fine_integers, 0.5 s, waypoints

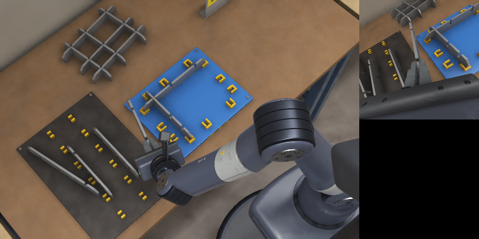R 416 315 955, 78 -12 -62, -15 -99 0, 6. Base. Camera -60 516 2209, 35 -22 -91, -54 -84 -1
41578,31459,95457,27623,-2071,13408,577,0,0,0

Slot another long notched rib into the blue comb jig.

45472,22960,95567,23324,-10160,11394,0,1,2,1
